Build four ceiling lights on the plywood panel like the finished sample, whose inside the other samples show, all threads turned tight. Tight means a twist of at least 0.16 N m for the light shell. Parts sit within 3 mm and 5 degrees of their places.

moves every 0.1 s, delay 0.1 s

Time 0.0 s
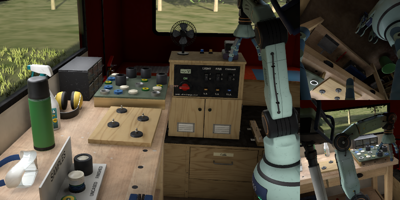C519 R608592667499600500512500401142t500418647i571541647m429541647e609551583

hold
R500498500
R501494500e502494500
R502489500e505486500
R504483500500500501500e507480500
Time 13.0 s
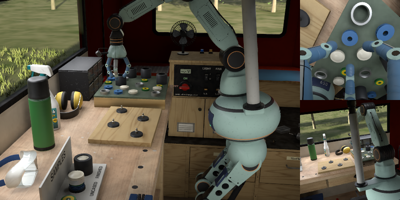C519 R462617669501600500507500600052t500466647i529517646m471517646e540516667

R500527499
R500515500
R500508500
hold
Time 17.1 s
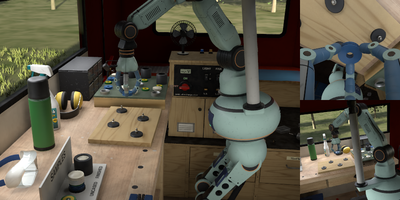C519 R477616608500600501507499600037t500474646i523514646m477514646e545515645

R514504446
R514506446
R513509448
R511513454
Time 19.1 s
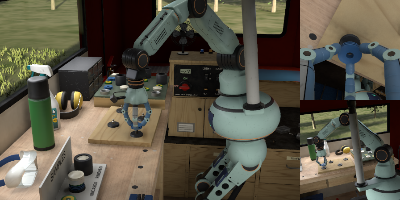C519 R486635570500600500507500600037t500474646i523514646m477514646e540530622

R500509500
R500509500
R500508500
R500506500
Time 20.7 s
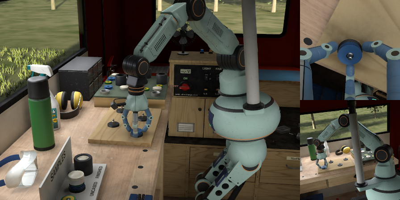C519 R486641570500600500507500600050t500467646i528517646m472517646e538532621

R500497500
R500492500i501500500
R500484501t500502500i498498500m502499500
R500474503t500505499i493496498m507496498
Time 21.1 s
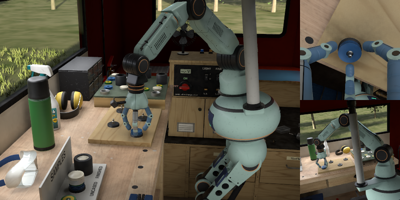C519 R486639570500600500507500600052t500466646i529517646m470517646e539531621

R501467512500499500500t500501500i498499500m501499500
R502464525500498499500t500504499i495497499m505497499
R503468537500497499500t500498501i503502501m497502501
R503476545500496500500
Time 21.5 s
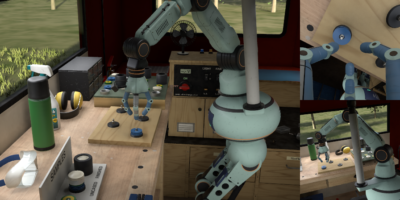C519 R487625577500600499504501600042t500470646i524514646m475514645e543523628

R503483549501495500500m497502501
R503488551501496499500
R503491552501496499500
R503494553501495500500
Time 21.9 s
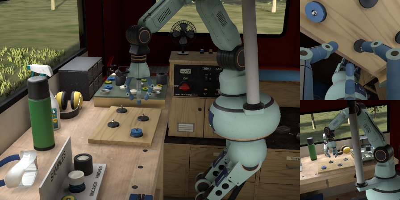C519 R489618599500600499498501600049t500468647i528516646m472516646e550513641

R503496553501495500500
R503497553501495499500
R503499554501495499500
R504500553501496500500
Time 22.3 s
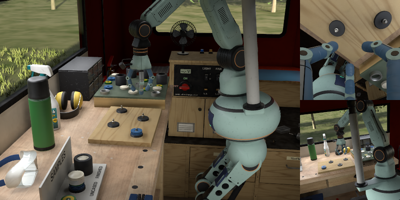C519 R490616619500600500491500600049t500468647i528516646m472516646e556507653

R504501553501496500500
R503501552501495500500
R503502552501495499500
R503503553500496499500
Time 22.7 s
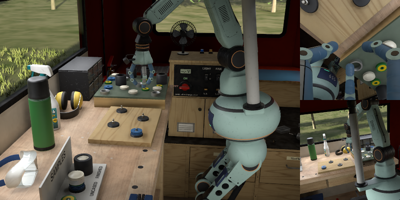C519 R492616645500600500483500599049t500468647i528516646m472516646e561504661

R503505553500496500500
R503507552501496500500
R503509550501496500500
R503512545501496500500
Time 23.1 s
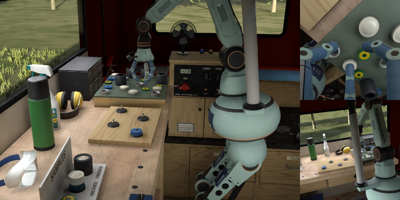C519 R494619668500600499478501597049t500468647i528516646m472516646e563503666

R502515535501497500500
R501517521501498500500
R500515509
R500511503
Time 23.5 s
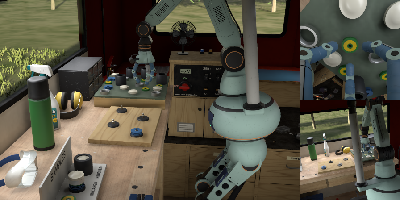C519 R495625681500600499474501596049t500468647i528516646m472516646e560505670

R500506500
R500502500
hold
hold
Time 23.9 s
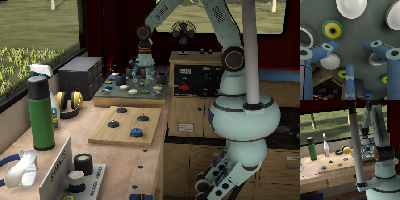C519 R495627681500600500474500596049t500468647i528516646m472516646e558506671

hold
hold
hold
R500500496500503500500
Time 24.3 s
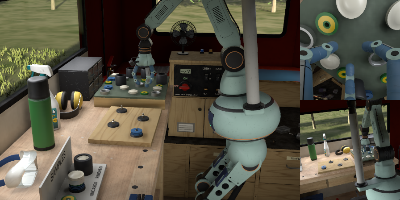C519 R495627681500600500474500596049t500468647i528516646m472516646e558506671

R500500491500508500500
R499500486500512500500
R499500483500515500500
R499500482500517500500
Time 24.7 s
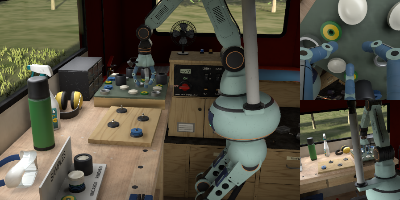C519 R495627677500600500487500599049t500468647i528516646m472516646e558506669

R499500482500517500500
R499500482500516500500
R499500483500516500500
R499499487500512500500
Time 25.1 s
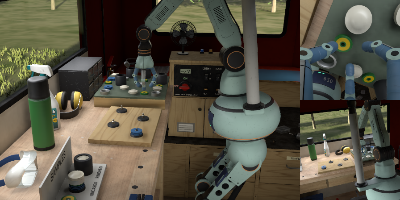C519 R494628669500600500513500599049t500468647i528516646m472516646e558506667

R500499491500508500500
R500499496
hold
hold
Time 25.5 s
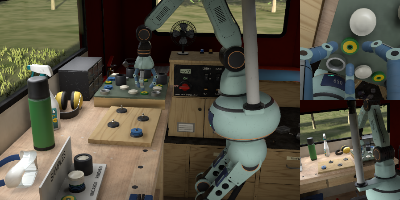C519 R494627666500600500523500597049t500468647i528516646m472516646e558506666

hold
R500504500
R500509500
R500513500
R500515500
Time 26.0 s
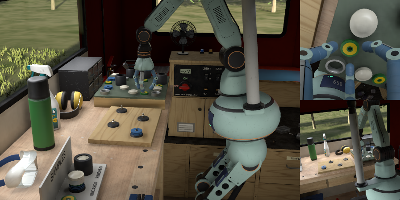C519 R494630666500600500523500597049t500468647i528516646m472516646e557506666

R500512500
R500508500
hold
R500504500500501500500t500504500i497498500m504498500
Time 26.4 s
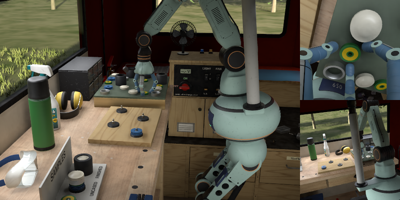C519 R494633666500600500523500597049t500468646i528517646m472516646e554508666

hold
Rt500504500
Rt500505500i497498500m503498500
Ri497498500m503498500
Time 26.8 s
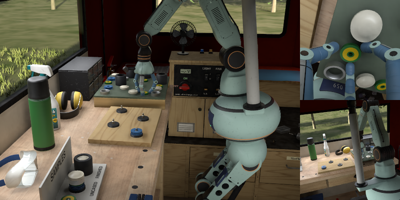C519 R494633665500600500523500597044t500470647i525515646m475515646e554508666

Rt500505500i497498500m503498500
Rt500505500i497498501m503498501
Rt500506500i497498501m503498501
Ri499499500m504498500
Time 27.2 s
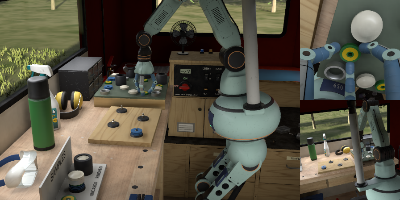C519 R494633665500600499523501597037t500473647i523513647m477513647e554508666

Rt500501500i499500500m502500500
Rt500505498i494498498m506498498
Rt500507497i490495496m510495496
R500501501
R500495501i492496497m509496497
R500485497
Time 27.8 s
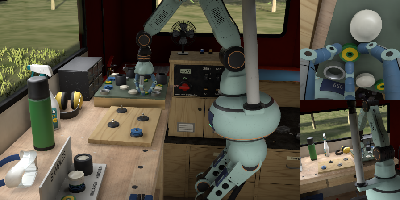C519 R494633666500600500523500597034t500475646i521512646m478512646e554508666

R500474490500499500500
R499471478
R498474463500499500500
R496479452500498500500
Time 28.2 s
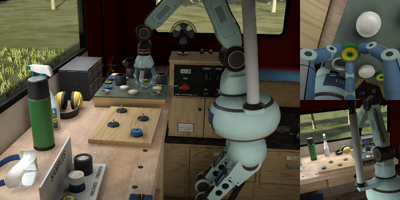C519 R494624661500600500523500597033t500475646i521512646m478512646e559505665

R496486448500497500500
R496491447
R496494445499498500500
R496497445499497500500
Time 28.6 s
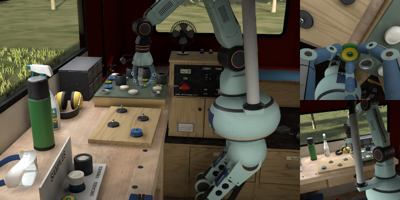C519 R492617639500600501519499598033t500475646i521512646m478512646e560505659

R496499444
R497500445499498500500
R497501445499497500500
R496503446499497500500
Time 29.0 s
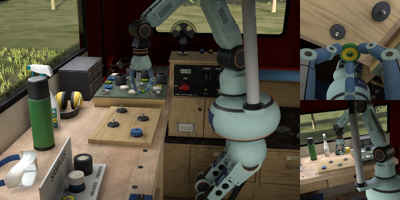C519 R490616615500600501516499599033t500475646i521512646m478512646e555508651

R496505445499498500500
R496507446499498500500
R496509447499498500500
R497515450499498500500
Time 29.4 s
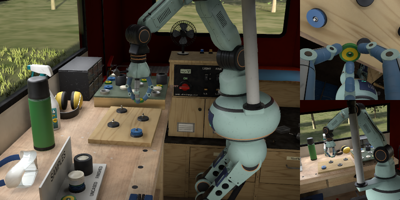C519 R488618591500600501512499599033t500475646i521512646m478512646e548515638

R497521455499498500500i492497497m508495496
R497524465
R498524480499499501500
R499519492
